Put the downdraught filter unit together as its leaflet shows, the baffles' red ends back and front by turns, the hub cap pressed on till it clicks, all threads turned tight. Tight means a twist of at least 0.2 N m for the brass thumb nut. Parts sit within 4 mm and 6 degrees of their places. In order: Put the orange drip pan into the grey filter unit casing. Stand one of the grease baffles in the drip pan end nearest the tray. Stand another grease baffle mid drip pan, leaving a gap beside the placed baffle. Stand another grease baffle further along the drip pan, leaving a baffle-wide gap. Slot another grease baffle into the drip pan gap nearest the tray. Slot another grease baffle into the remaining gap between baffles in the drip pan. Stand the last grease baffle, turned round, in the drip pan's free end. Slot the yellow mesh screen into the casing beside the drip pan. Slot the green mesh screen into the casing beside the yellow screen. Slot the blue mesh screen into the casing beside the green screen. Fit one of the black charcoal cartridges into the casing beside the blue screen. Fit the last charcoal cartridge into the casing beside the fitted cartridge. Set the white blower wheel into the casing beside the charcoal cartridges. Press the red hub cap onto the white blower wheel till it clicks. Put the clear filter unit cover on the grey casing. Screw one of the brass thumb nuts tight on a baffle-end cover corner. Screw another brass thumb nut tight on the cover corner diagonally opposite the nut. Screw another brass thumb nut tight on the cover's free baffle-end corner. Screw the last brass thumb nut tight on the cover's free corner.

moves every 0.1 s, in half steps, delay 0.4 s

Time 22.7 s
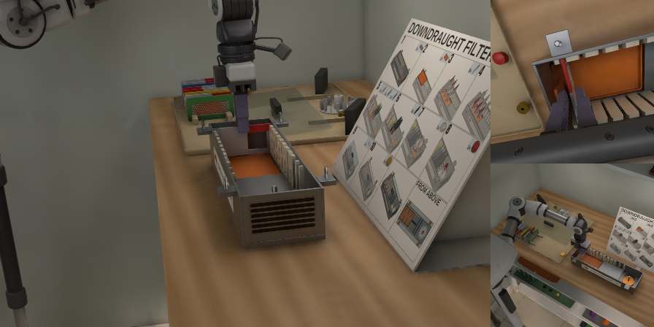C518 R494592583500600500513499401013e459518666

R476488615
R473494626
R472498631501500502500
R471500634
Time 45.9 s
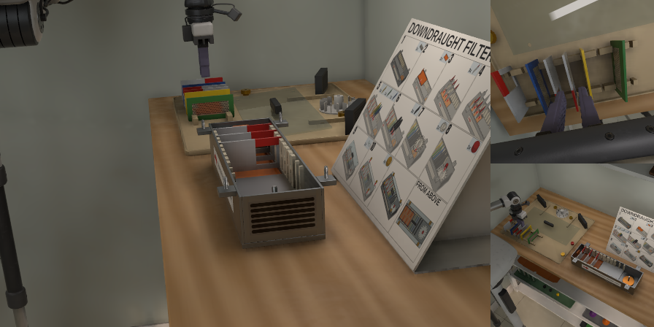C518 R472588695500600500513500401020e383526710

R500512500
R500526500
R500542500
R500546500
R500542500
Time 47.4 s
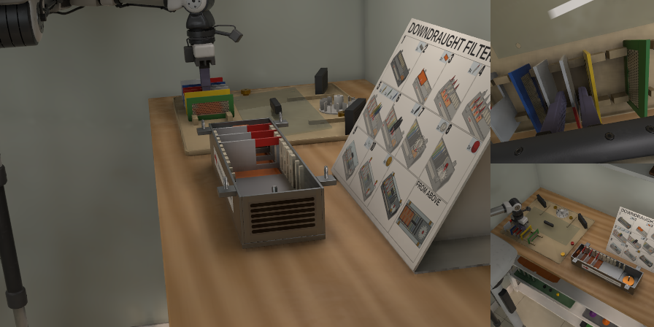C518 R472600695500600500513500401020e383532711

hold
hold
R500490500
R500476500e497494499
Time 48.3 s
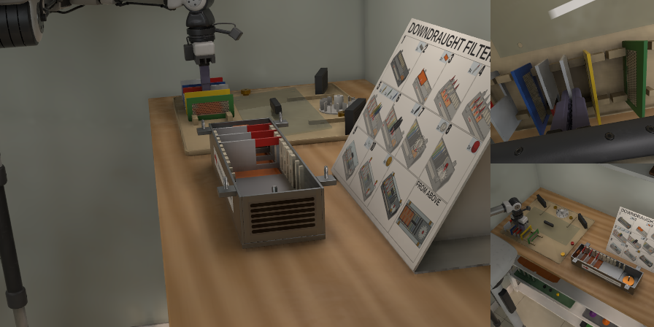C518 R472598695500600500514500401003e383531711

R518440414
R523458391
R527476370
R529488359
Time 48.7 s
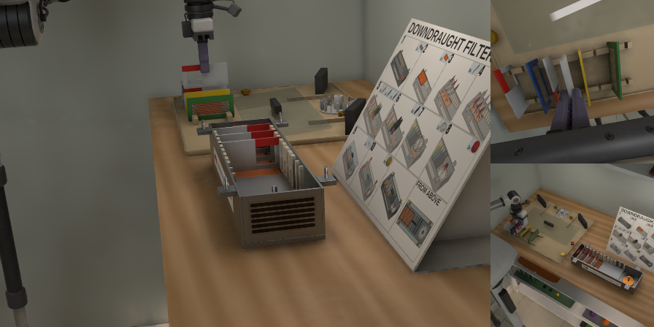C518 R472583692500600500514500401003e383523710

R530496356
R528498357
R527500355
R529500354497500499500e610492455
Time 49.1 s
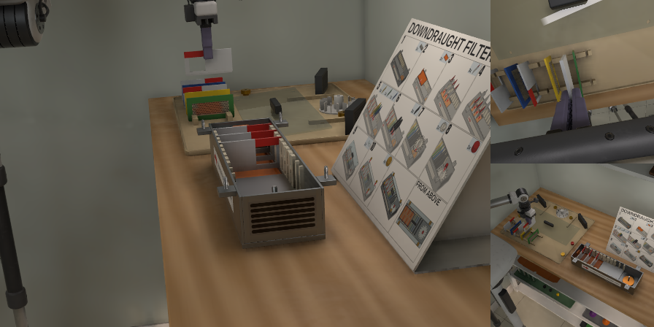C518 R476573672500600501514501401003e393516708

R529502354
R530500356
R530500356
R530500356
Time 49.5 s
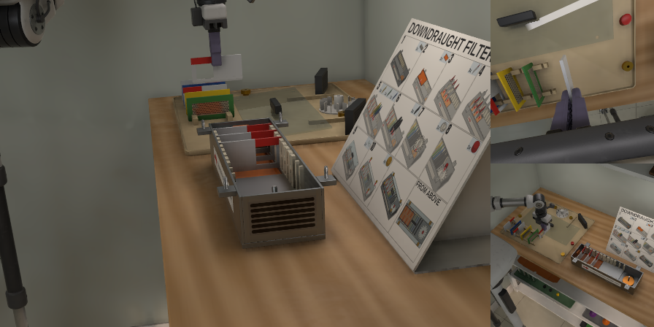C518 R482572643500600501514501401003e414512702

R528502357
R528504364
R524510376
R520518402
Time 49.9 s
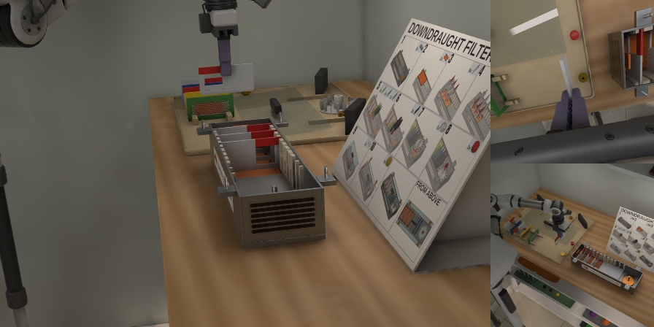C518 R488573614500600500514500401003e436509688

R514528433
R509526464
R503518486
hold
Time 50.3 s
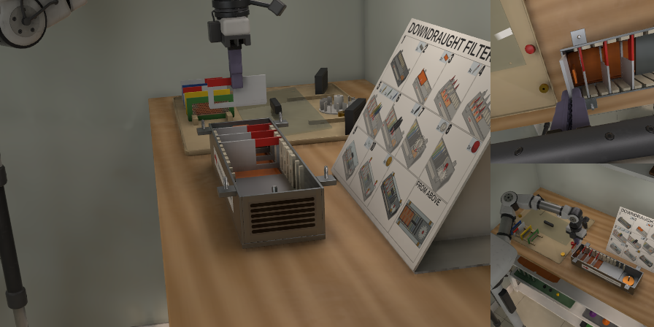C518 R493574586500600501514501401003e454508668

hold
hold
hold
R500504500
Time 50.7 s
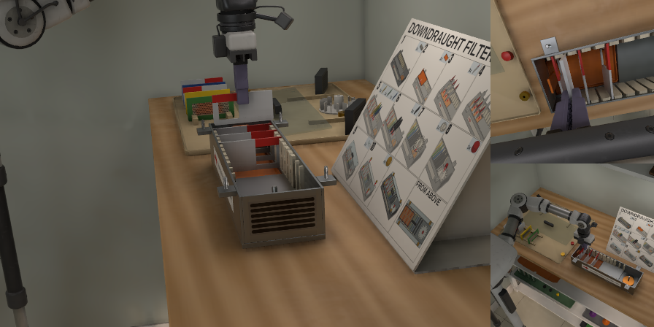C518 R495578577500600500514500401003e460510660

R500510500499500498500
R500514500
R501518502
R500520500
R500526500
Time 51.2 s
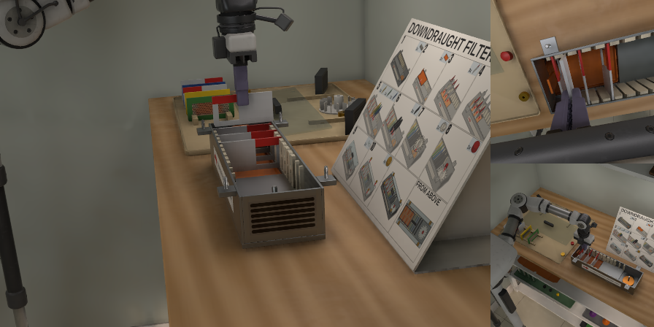C518 R495579577500600500514500401003e460511660

R500534500
R500544500
R500546500
R500540500
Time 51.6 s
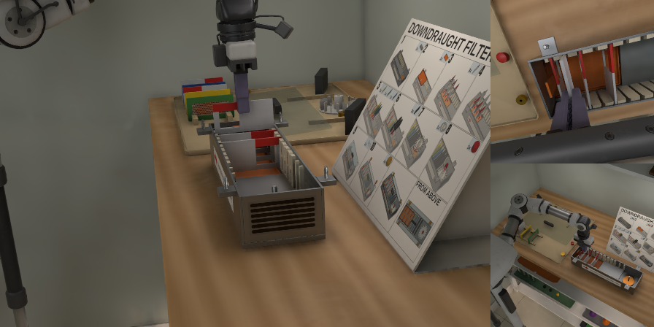C518 R495583577501600500514500401003e460512661

R500530500
R500520500
R500510500
hold
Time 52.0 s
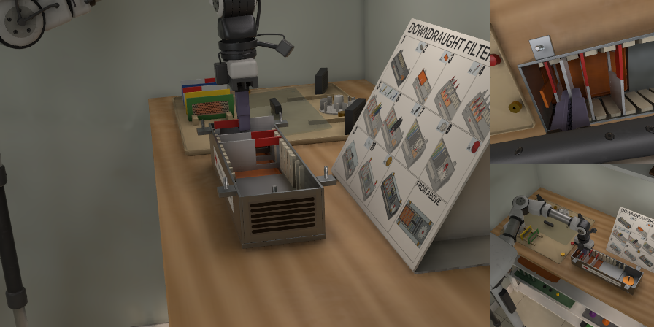C518 R495591577501600500514500401003e462516660

R500500500
hold
hold
R500500500500500500510
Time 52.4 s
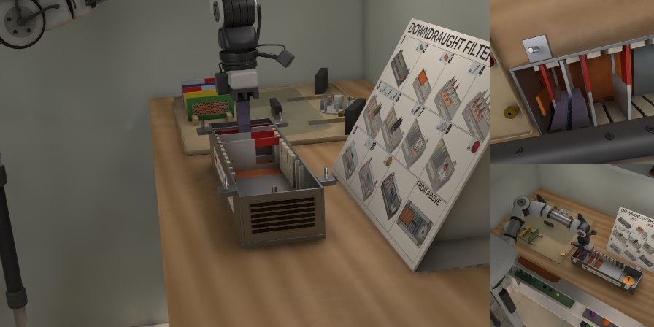C518 R495595577501600500514500401003e462518660

hold
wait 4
R500492500
R500480500e498498501
R500462500
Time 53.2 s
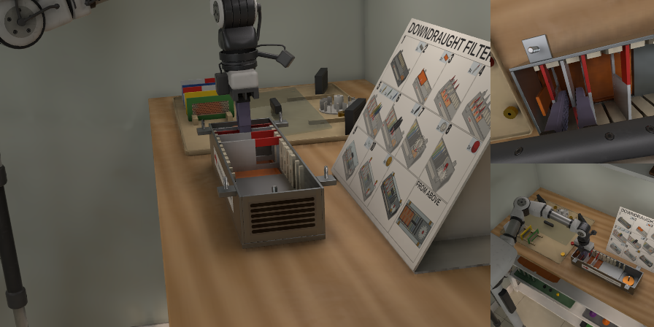C518 R495595577501600500514500401013e462518660

R500446500
R497440514
R491452540
R487468571501500502507
R482480597
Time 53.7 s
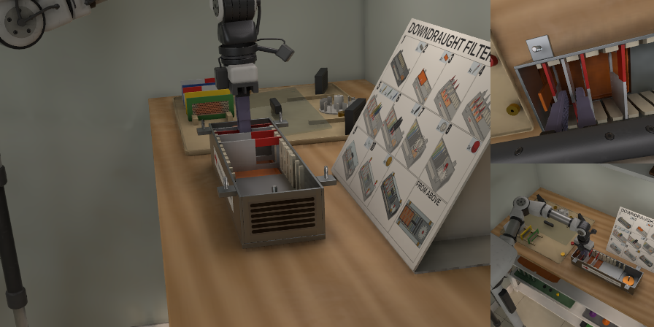C518 R495591577501600500514500401013e462517661

R476488615
R474494628
R474498635
R475500637
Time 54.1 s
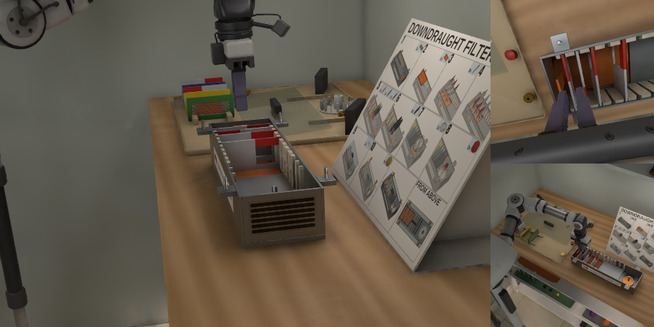C518 R493582584501600500514500401013e457512667

R474500635e399510577
R474500635e395514570
R472500636e395514558
R473500638e394514549
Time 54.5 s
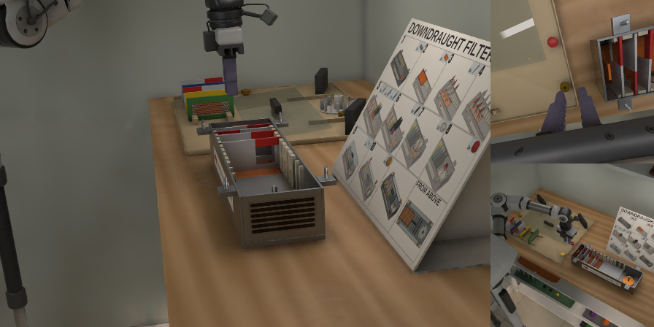C518 R489580609501600500514500401020e440511685

R472500636
R472500636
R473500638
R475500637
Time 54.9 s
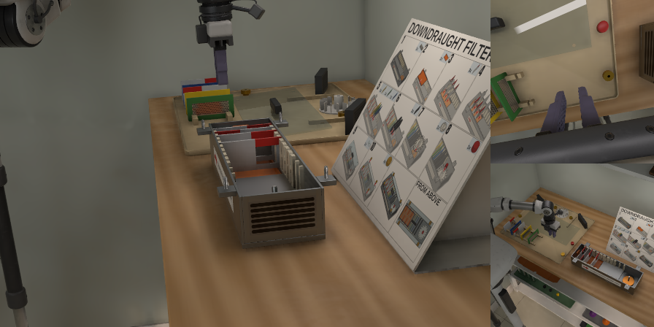C518 R484580636501600499514499401020e419513700

R474504635501500502500
R473506633
R473512626
R478518611
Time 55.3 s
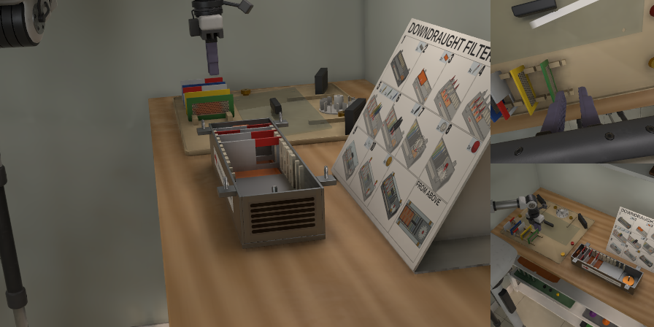C518 R478580663501600499514499401020e398516707

R483528585
R490536553
R495534526
R499520510
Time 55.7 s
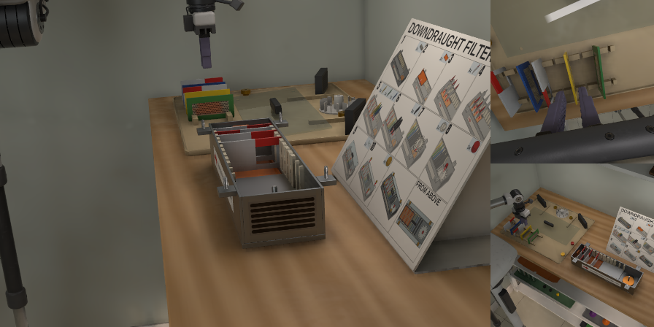C518 R473581690500600499514499401020e384519709

hold
hold
R500500500
hold
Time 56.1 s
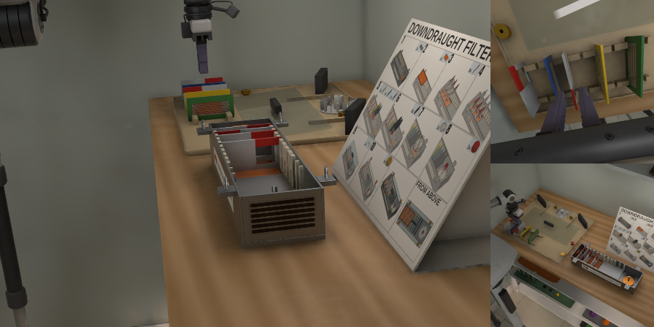C518 R471587702500600499514499401020e380523710

hold
R502514499
R502530499
R502542499
R499546498
R500542500
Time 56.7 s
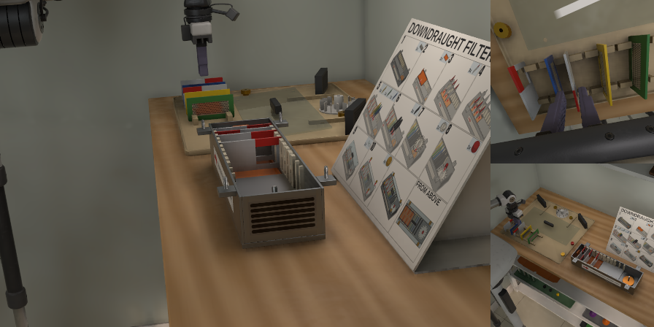C518 R471588703500600500514500401020e380523710

R500536500
R500520500
hold
hold
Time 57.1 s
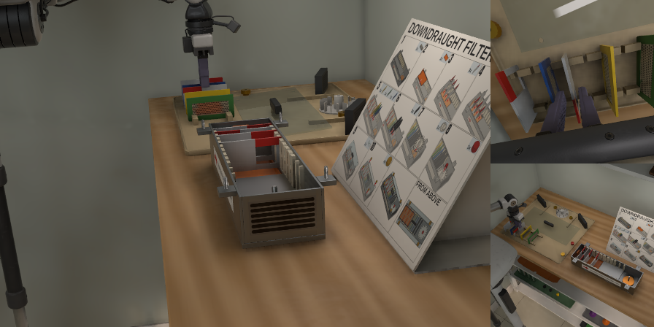C518 R471596703500600500514500401020e381527710

hold
R500500500500500500480
hold
hold
hold
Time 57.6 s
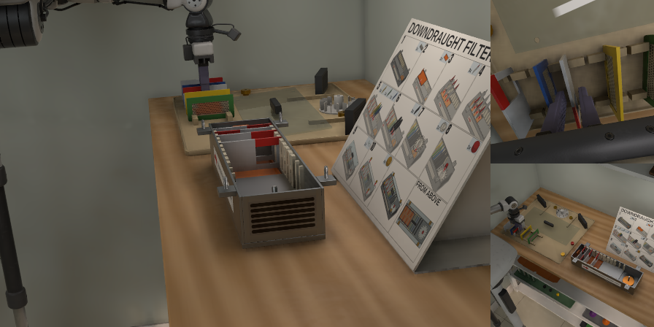C518 R471600703500600500514500401020e381529711

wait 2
R500492500
R500480500
R500456500e499488498
R501434497e498474497
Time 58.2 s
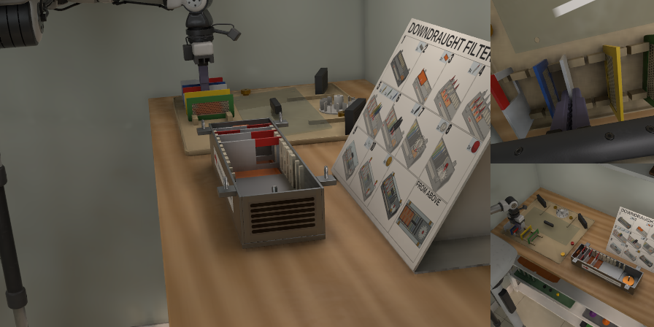C518 R471600703500600500514500401003e381529711

R503418489
R505416474
R510426450
R514440426
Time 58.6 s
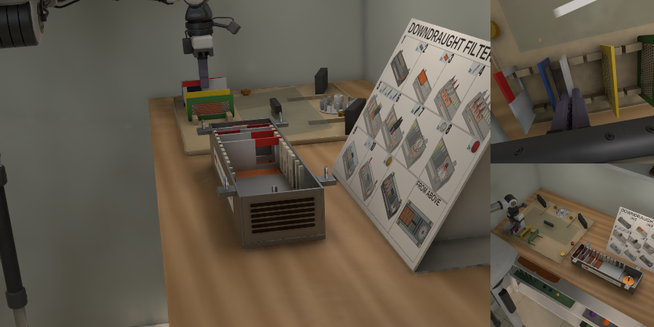C518 R471594703500600500514500401003e381528711

R518456403
R522470382
R527482367
R527494362
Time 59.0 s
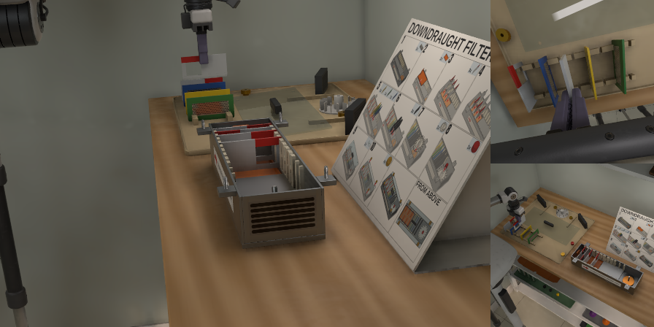C518 R472579696500600500514500401003e382520709

R527498362
R527500362
R527500362
R527500362
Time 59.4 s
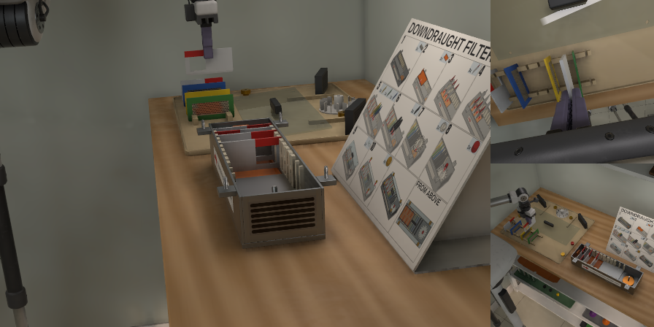C518 R477573672500600500514500401003e391513707

R527500362e607500457
R527500362e614526453
R527502362e614524441
R527500362e607506429
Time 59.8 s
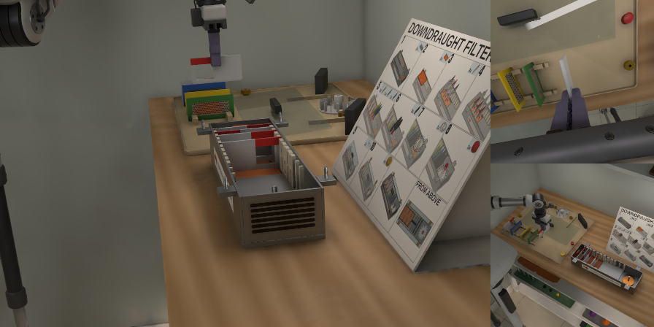C518 R482573644500600500514500401003e409509702

R527498362
R527498362
R527502362
R525502363
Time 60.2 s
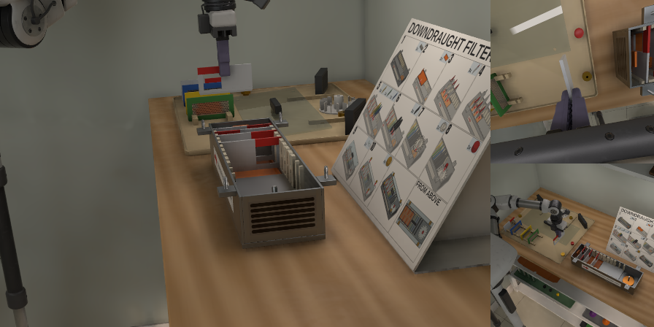C518 R487573617499600500514500401003e432511692

R523506372
R522510384
R518518410
R513526441
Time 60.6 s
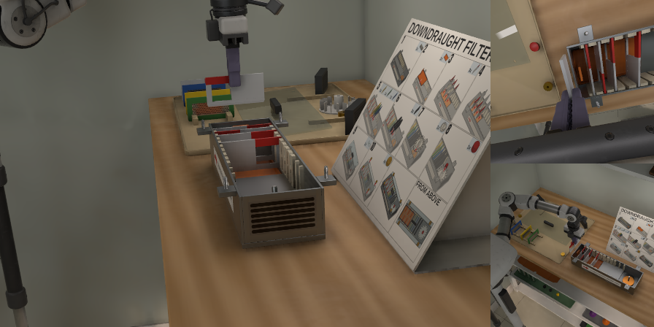C518 R492573589499600501514501401003e451509673

R509526469
R504518488
hold
hold
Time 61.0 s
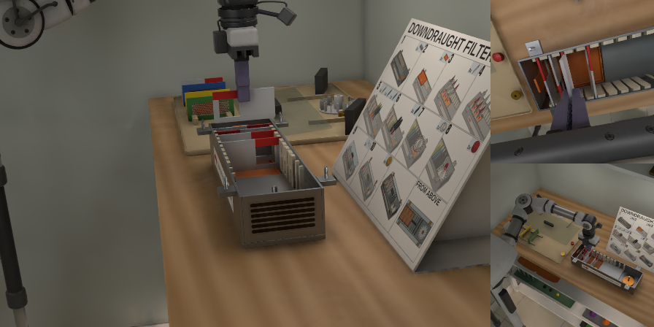C518 R496576568499600501514501401003e463510653

hold
R498506501499500498500
R497512499
R498518501
R500522500
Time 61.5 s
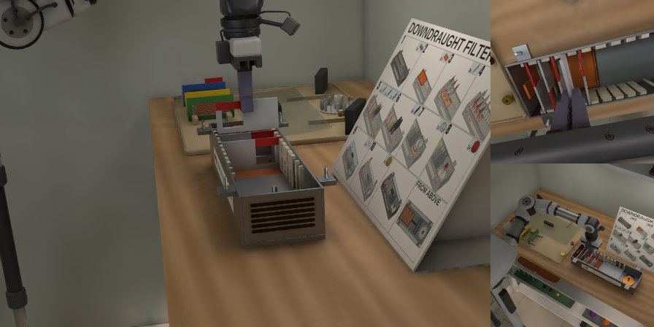C518 R496579565500600500514500401003e465512650

R500534500
R500544500
R500550500
R500550500
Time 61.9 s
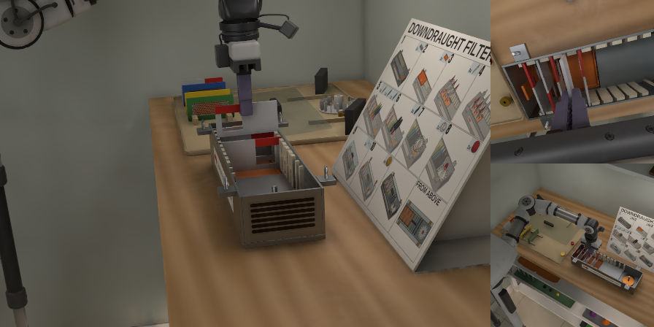C518 R496581565500600500514500401003e465513650

R500540500
R500526500
R500512500
hold
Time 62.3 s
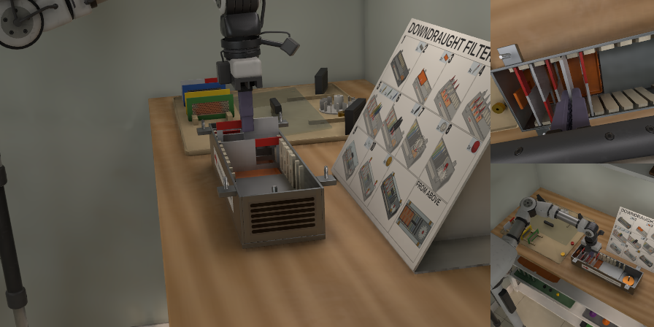C518 R496589565500600500514500401003e466517650

hold
hold
R500498500500500500510
hold
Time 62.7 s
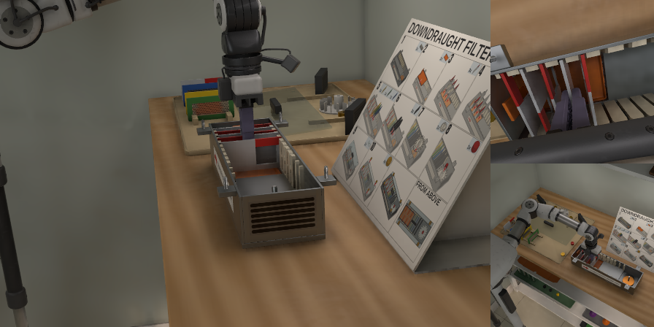C518 R496595565500600500514500401003e467520650

R500500500
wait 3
R500492500
R500478500
R501458502e494484506
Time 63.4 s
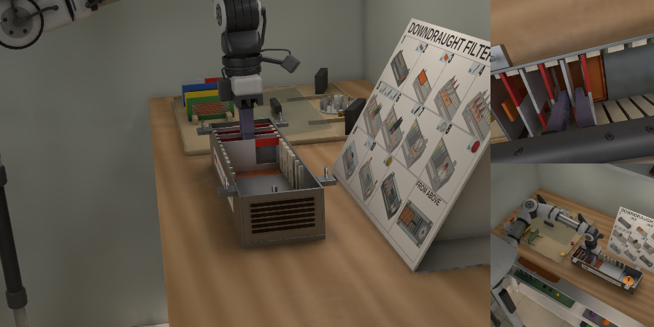C518 R496595565500600500514500401013e467520650

R499442503e492480507
R497440518
R492452545
R486468578500500500507
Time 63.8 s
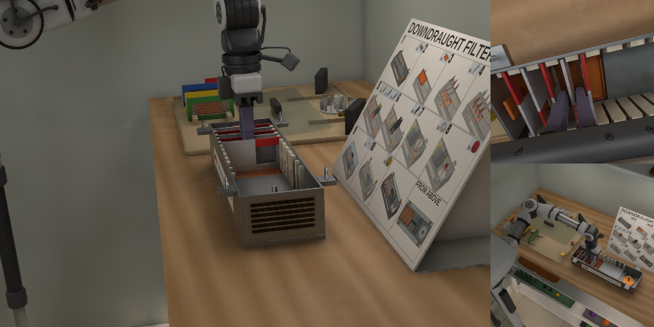C518 R496594565500600500514500401013e467519650

R481480607
R477488626
R474494635
R474498639
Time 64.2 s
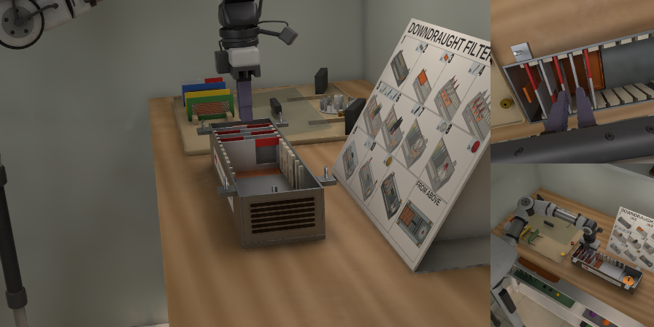C518 R496583569501600500514500401013e464514654

R473500642
R473502642501500502500
R473502642e399512580
R475500641e394516573
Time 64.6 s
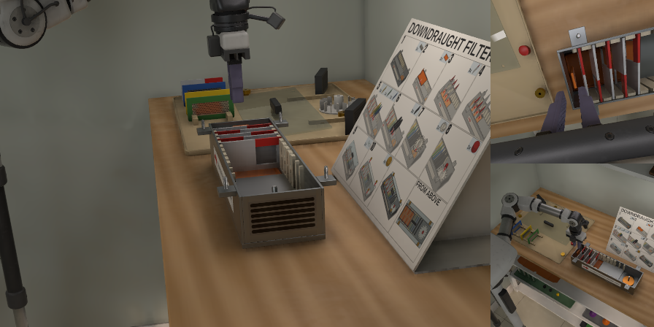C518 R491580592501600499514499401020e451512674

R474500639
R472500640
R473500642
R473500642503500501500
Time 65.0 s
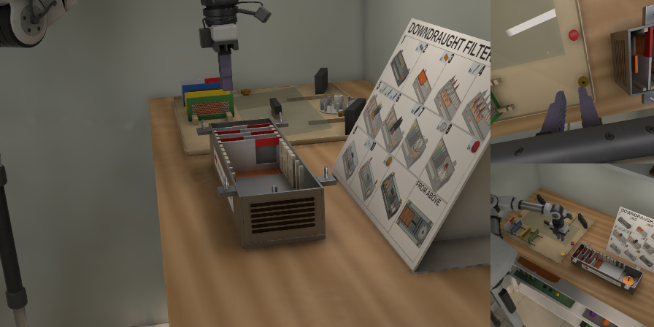C518 R486580621501600499514499401020e431513693

R475500641
R474500639
R475500641
R473500642501500502500
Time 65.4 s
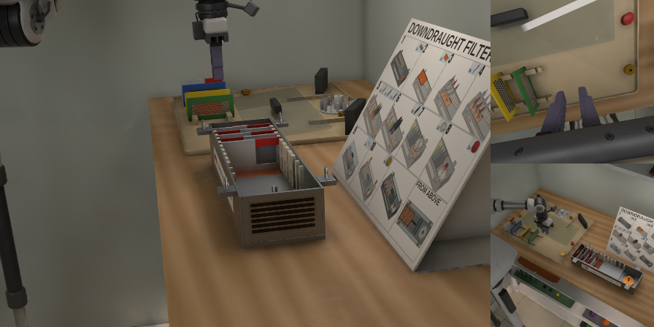C518 R481580649501600499514499401020e409516704

R473500642
R474502639e454520504
R474506639
R476510631
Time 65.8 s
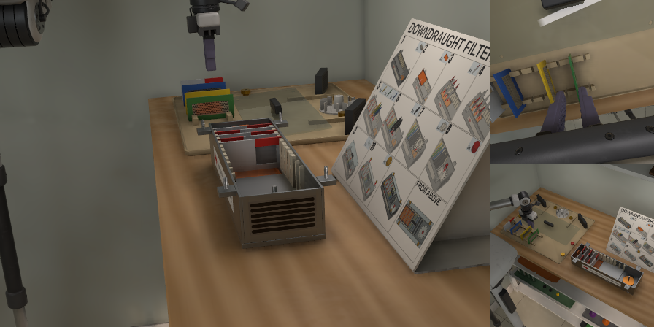C518 R476580677501600500514500401020e391518709

R478516616
R484526589
R488538558
R495536531
